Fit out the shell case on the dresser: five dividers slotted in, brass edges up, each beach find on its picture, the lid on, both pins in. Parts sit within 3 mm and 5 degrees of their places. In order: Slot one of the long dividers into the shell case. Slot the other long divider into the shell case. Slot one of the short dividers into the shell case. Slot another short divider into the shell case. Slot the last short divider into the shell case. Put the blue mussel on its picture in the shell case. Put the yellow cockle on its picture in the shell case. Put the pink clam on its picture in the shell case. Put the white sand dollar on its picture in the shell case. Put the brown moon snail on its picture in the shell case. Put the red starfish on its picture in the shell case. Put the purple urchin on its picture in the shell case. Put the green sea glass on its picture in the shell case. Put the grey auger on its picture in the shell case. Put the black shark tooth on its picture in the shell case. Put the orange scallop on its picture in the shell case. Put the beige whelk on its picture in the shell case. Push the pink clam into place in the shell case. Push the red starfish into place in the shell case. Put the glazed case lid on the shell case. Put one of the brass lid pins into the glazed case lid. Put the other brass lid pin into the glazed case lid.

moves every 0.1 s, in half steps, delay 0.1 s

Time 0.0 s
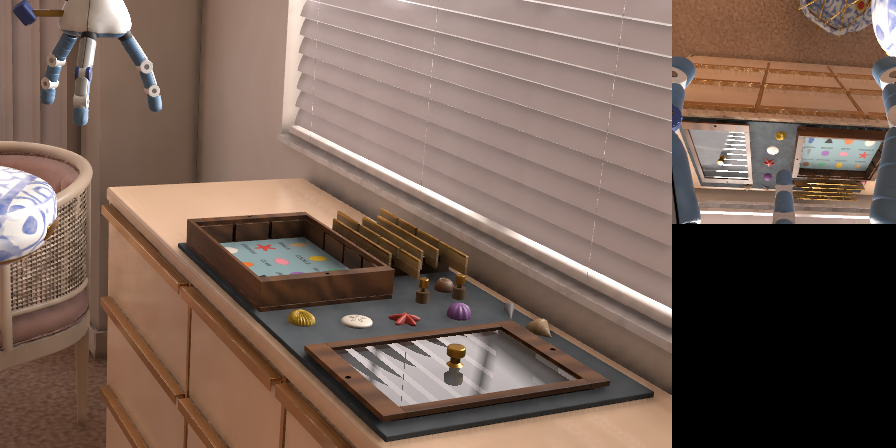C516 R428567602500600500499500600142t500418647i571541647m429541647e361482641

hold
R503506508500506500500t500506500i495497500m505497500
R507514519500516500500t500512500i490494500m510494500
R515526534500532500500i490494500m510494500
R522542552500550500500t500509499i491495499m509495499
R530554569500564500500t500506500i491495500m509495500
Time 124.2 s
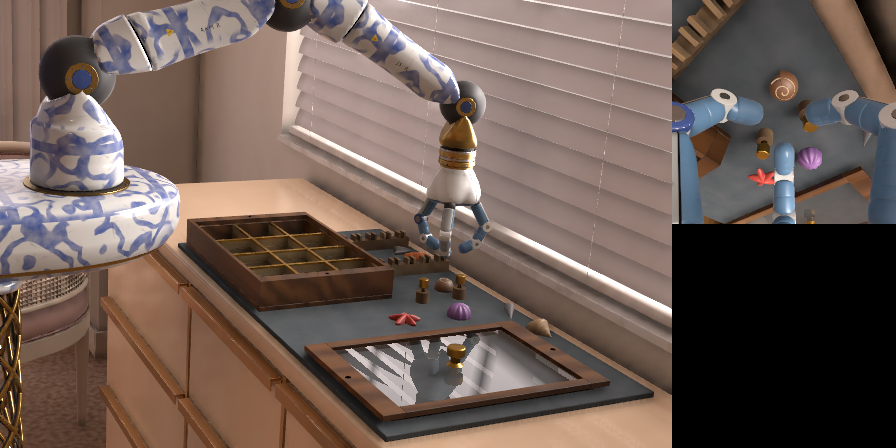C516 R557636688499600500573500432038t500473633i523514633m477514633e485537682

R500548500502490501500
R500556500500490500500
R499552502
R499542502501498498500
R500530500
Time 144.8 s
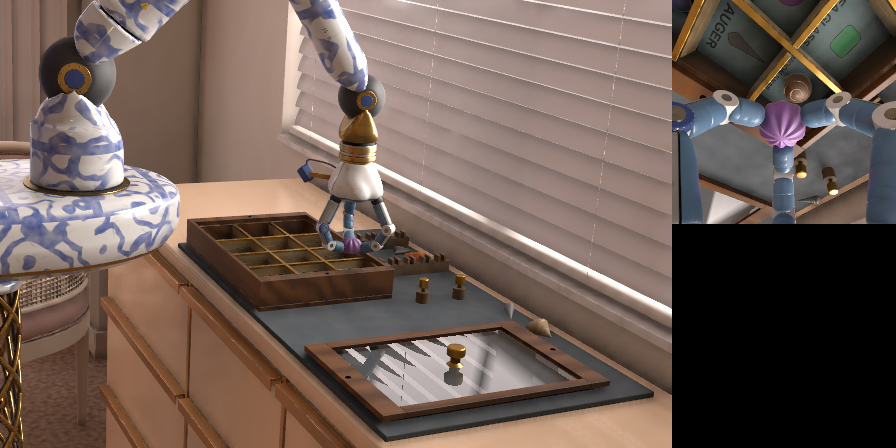C516 R514634679500600501581499559032t500475632i520511632m479511632e468507667

R405502546
R431506534
R460510519
R482508509
hold
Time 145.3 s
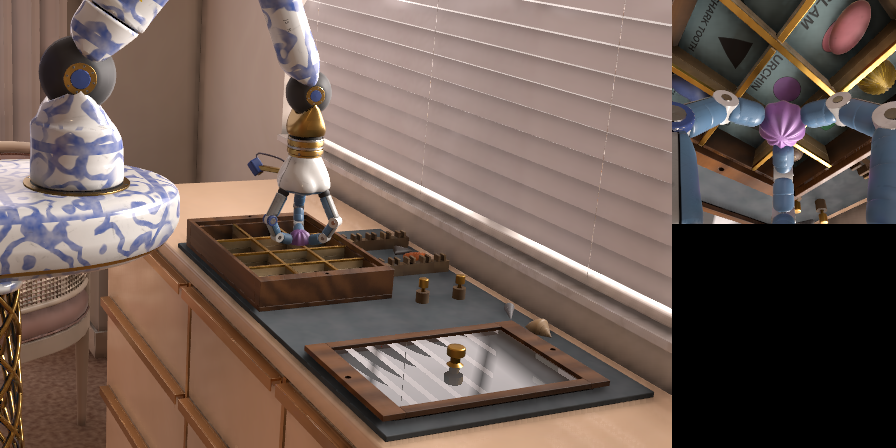C516 R495636688500600501581500559032t500475632i520511632m479511632e460501674

hold
hold
R500512500
R498526499
R498530499
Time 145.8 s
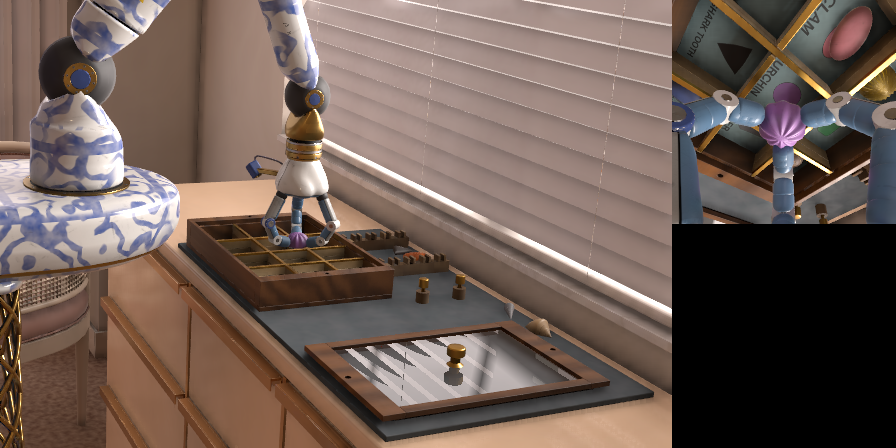C516 R494638688499600501581500559032t500475632i520511632m479511632e461502674

R500524500
R500514500
Rt500504498i496497498m504496497
Rt500501499i499499499m501499499
Rt500499500i501500500m499500500
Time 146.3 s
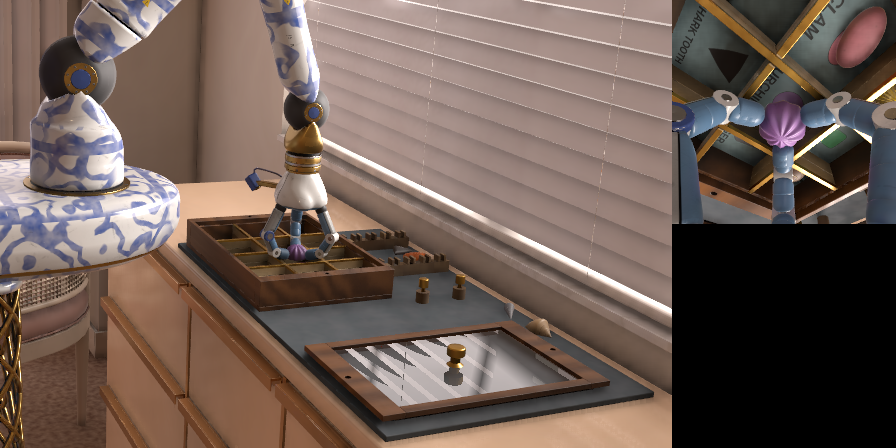C516 R494642688499600501581500559032t500475632i520511632m479511632e465505675

Rt500498500i501501500m499501500
Rt500498500i502501500m498501500
Rt500497500i502502500m498502500
Ri504502500m497502500
Ri503502500
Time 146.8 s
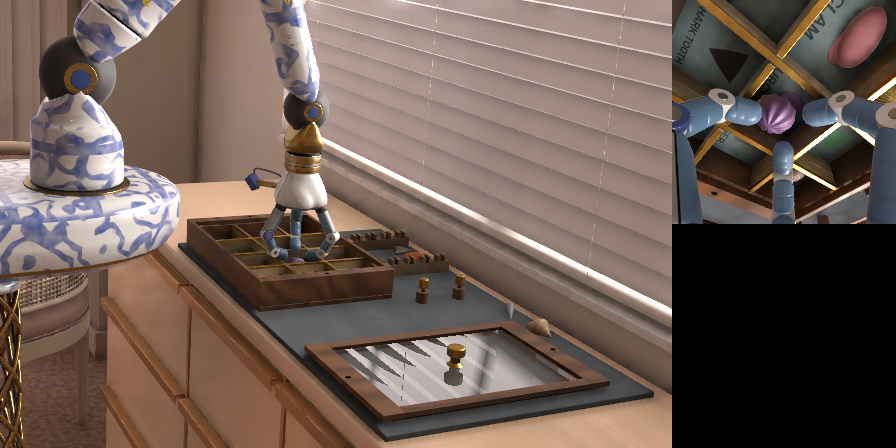C516 R494642688499600501581500559037t500472632i522512632m477513632e465505675

hold
Ri501501500m499501500
hold
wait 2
R500482500
R500464500
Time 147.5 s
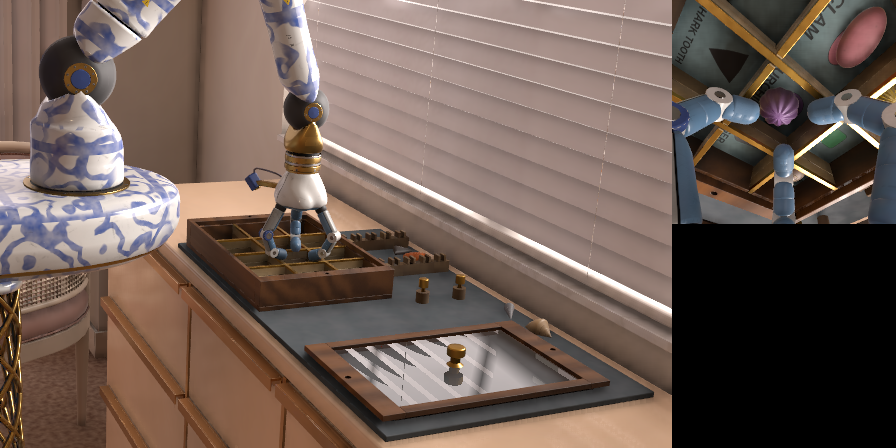C516 R494642688499600501581500559042t500470633i525514632m475514632e465505675

R500458500
R500464500
R500480500
R500494500
hold
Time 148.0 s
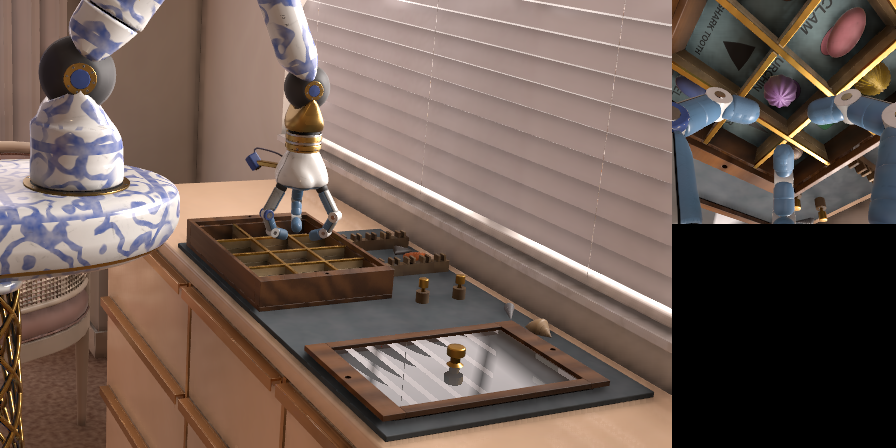C516 R494633688499600501581500559042t500471632i525514632m475514632e458500673

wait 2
Rt500494506i506503506m495503506
Rt500478514i520512514m481512514
Rt500463515i531518515m469518515
Rt500455508i536521509m464521509
hold
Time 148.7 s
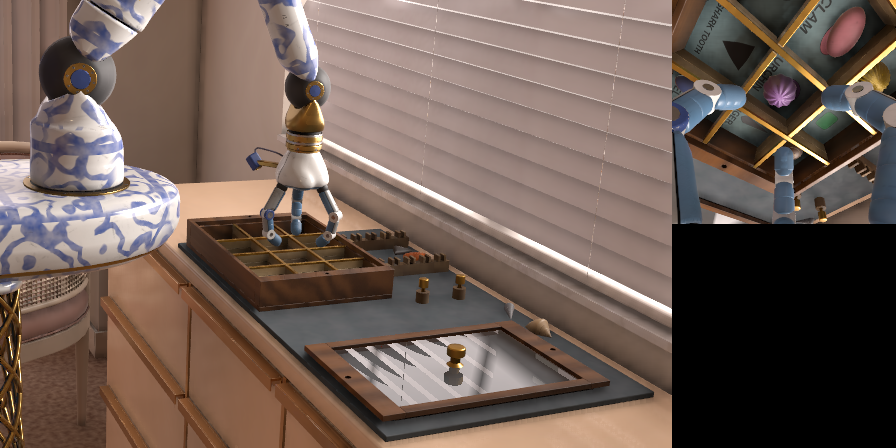C516 R494633688499600501581500559081t500451646i542524645m459524645e458500673

Rt500482498i518510498m482510498
hold
hold
hold
R500498518501502503500
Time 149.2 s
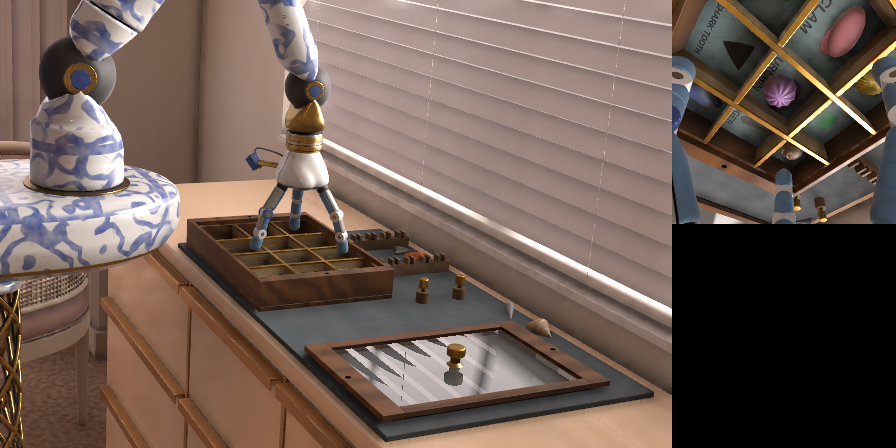C516 R494633688499600501581500559142t500418647i571540647m429541647e458500673

R500496538502504505500
R497494563505506509500
R496492584508506511500
R496490598509506513500
R496490604508508515500
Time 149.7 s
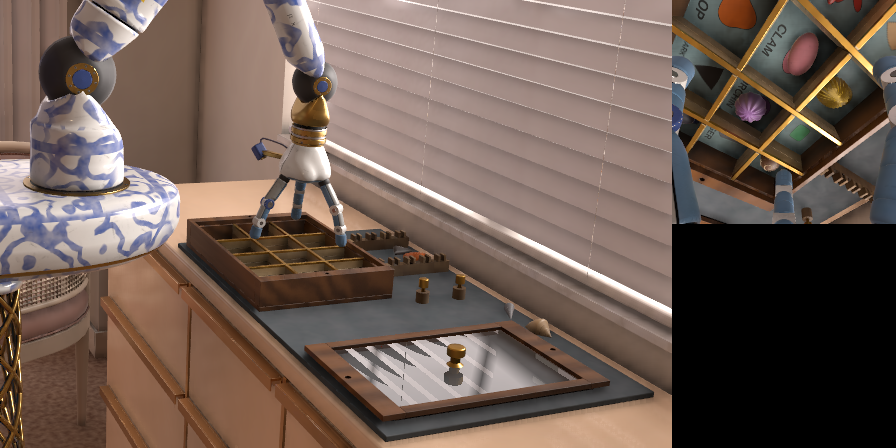C516 R494632701493600504583503556142t500418647i571541646m429541647e459501677

R497490605510508516500
R497490605510508516500
R496490604510508516500
R496490604511508514500
R496490598509508513500
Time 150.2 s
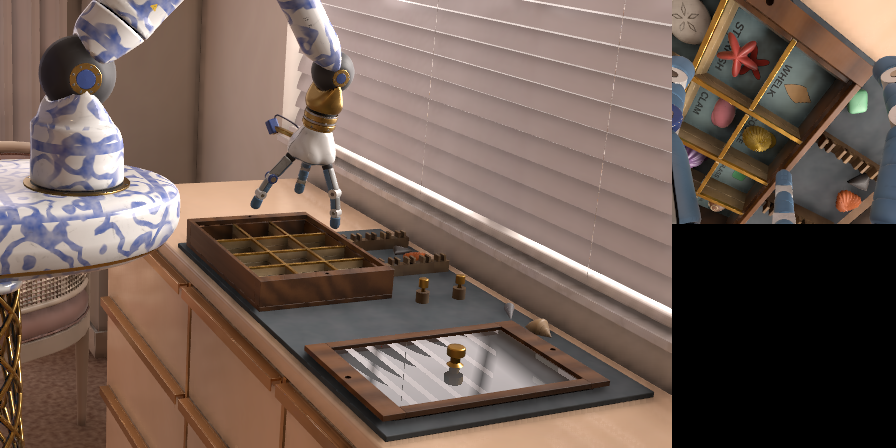C516 R492629730479597512586512550142t500418647i571541646m429541646e464509686

R498492590507508512500
R498496570507506510500
R499496546506504507500
R500498520
R500498504
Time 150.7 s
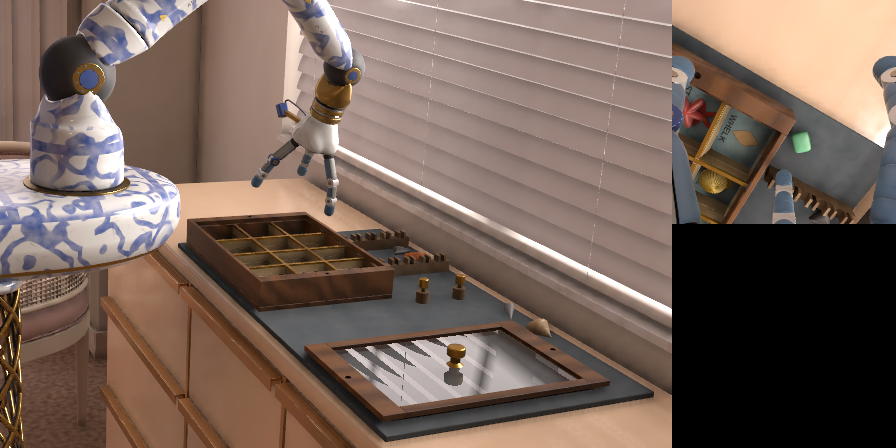C516 R491627752470593519587519546142t500418647i571541646m429541647e467516694

hold
hold
hold
R500500500
R500510500
R498526499
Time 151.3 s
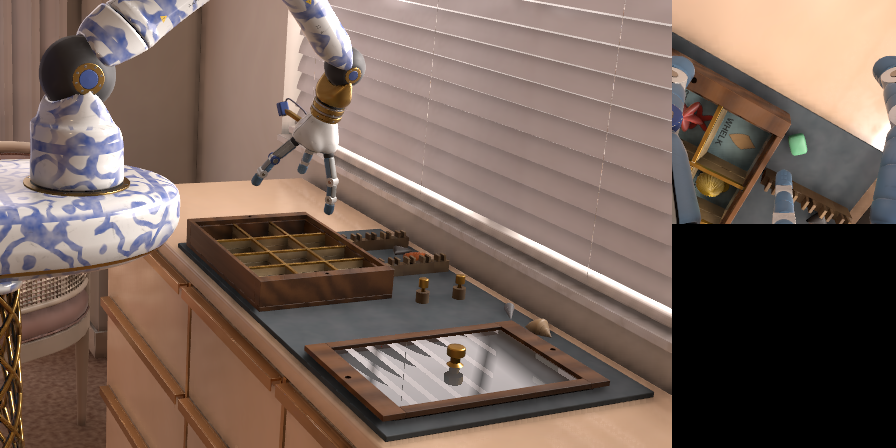C516 R491627752470593520587518546142t500418647i571541646m429541647e467517694

R498542499
R498552499
R498548499
R500536500
R503522504
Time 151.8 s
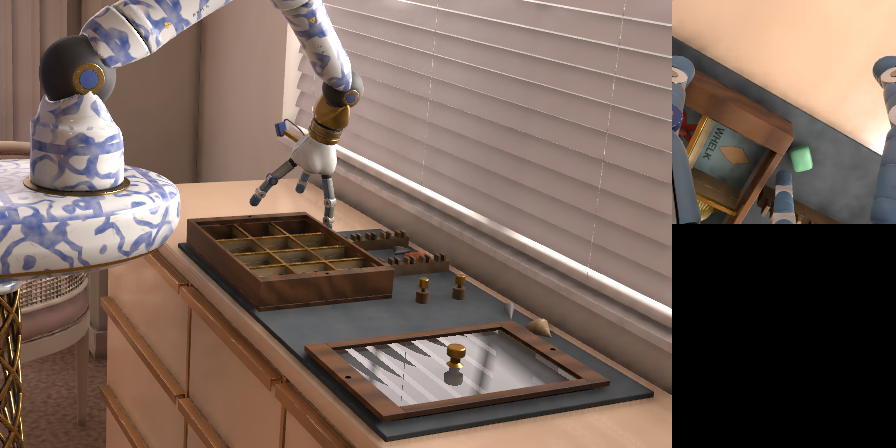C516 R490638752469593520587519546142t500418647i571541646m429541647e471523696

R507510512
R510502520
R511500523
R512500521
R510498520
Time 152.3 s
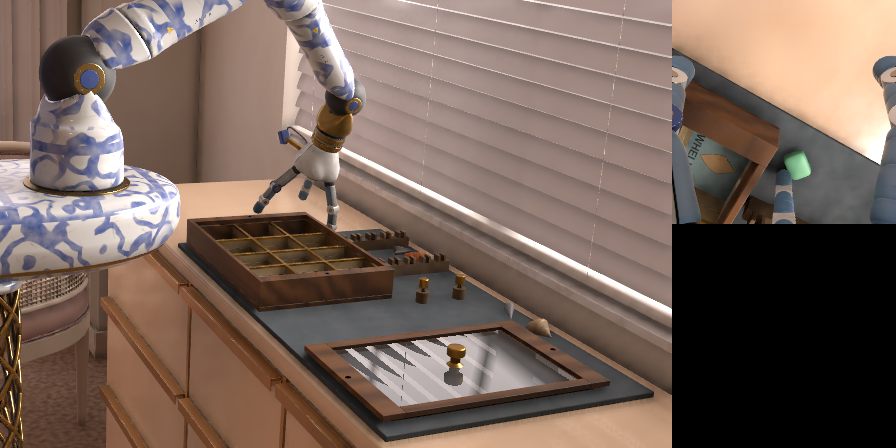C516 R492641756470593520587519546142t500418647i571541646m429541646e472527699

R508498515
R504500506
R502494501
R498482499
R498466499
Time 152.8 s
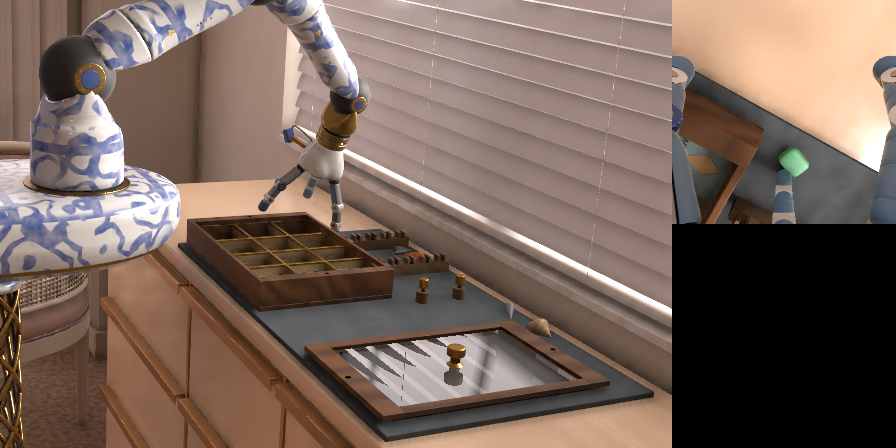C516 R494640759470593520587518546142t500418647i571541646m429541646e472529700

R500452500
R502446501
R502452501
R502468501
hold
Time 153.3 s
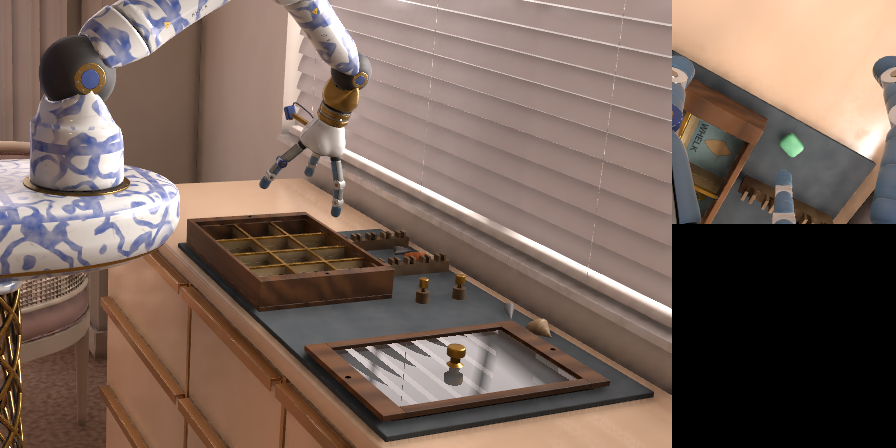C516 R494629759470593520587518546142t500418647i571541646m429541646e469522698

R500498500
hold
hold
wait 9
R501500498501496498500t500506500i495497500m505497500
R504500497502490496500t500512500i490495500m510495500
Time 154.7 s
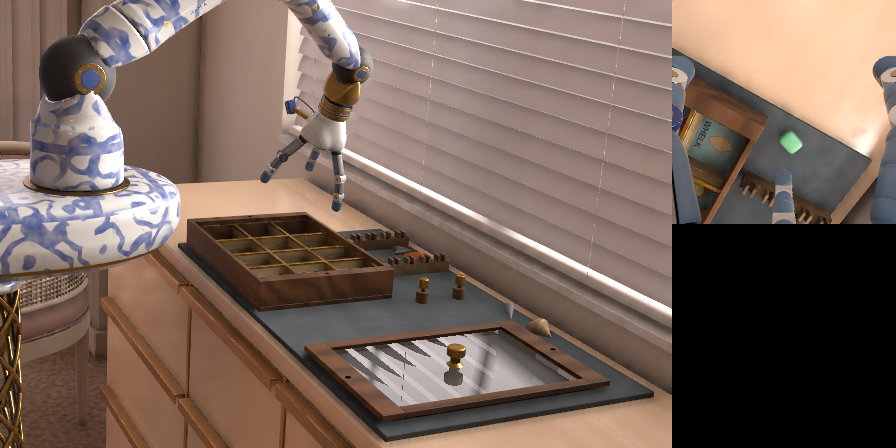C516 R494627759470593520587518546142t500418647i571541646m429541646e469521698

R505502498502488496500t500512500i489494500m510494500
R505502498503488495500t500510500i490495500m510495500
R505502498502484492500t500506500i490494500m510494500
R505504498502482492500t500505500i490494500m510494500
R507504499502482492500t500505500i490494500m510494500
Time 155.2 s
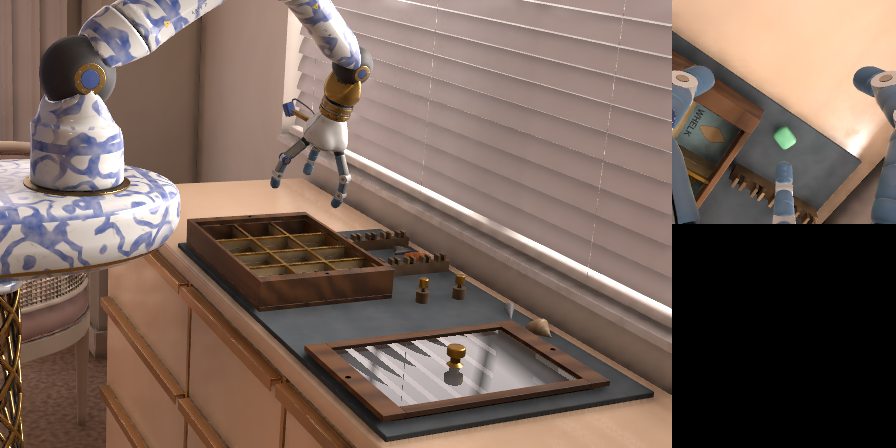C516 R496628759472594518582513556117t500433647i557533647m443533647e469521698

R509504495502480490500t500506500i490494500m510494500
R508504497502476490500t500507500i490494500m510494500
R508504497501476489500t500508500i490494500m510494500
R508504497501476489500t500509500i490494496m510494496
R509504495502476492500t500509500i490494492m510494492
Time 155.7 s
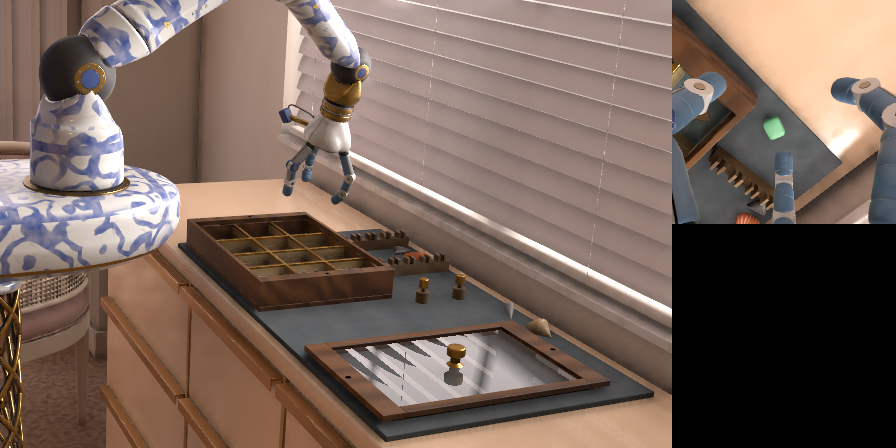C516 R498629758477596515569505572088t500442647i542524647m457524647e469522698

R511506496502476492500t500509500i490494488m510494489
R510506498501476489500t500509499i490494489m510494489
R508504497501476489500t500511493i491495493m510495493
R509504495500476491500t500512489i497498497m503498496
R509504495499476493500t500512487i497499499m502499499
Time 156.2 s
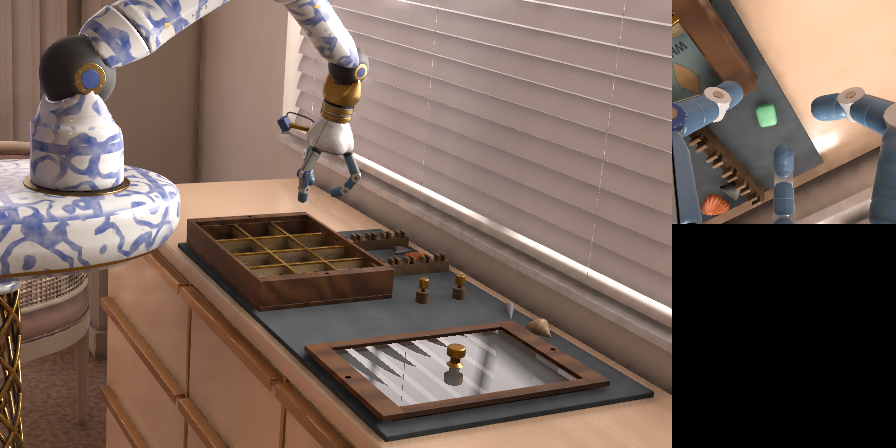C516 R501631757483598512551499586054t500457645i527515634m473515634e469522699

R508504497498476490500t500512491i498499499m502499499
R508506497498476490500t500508497i499500500m501500500
R509506495499476493500t500498504i496498498m504498498
R511504496499474493500t500493503i499499500m501499500
R508504497498474490500t500500498
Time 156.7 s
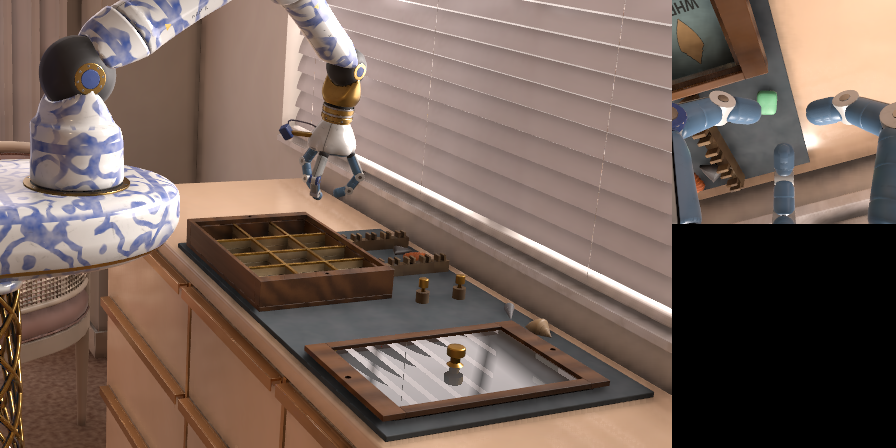C516 R503632756488599507530497595039t500471634i524514632m476514632e469523699

R508504497497476492500t500504496
R508504497497478492500
R508506497498478495500t500504499
R505504498498480495500t500503499i498499499m502499499
R506504496498482495500t500504498i495497498m505497498
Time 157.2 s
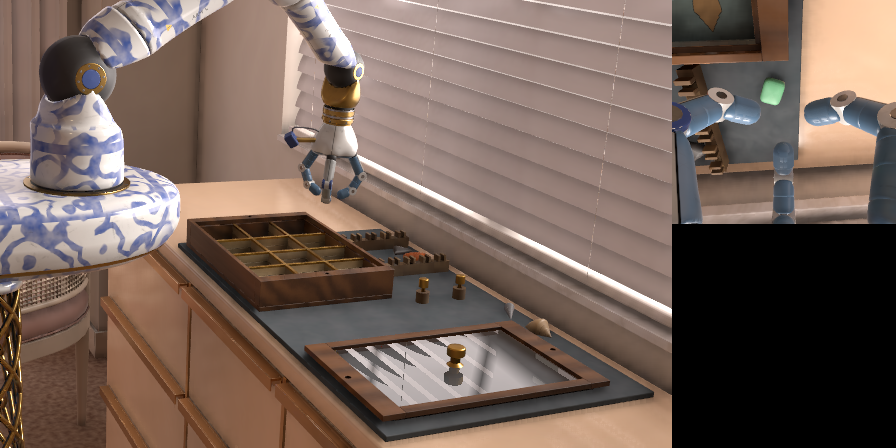C516 R506634755494600503507497600038t500472633i523513632m477513632e469524700

R505502498498484495500t500501500i500501500m500501500
R505502498497486496500m499501501
R505502498497488496500i503502501
R503502499499490497500
R503500499499492497500
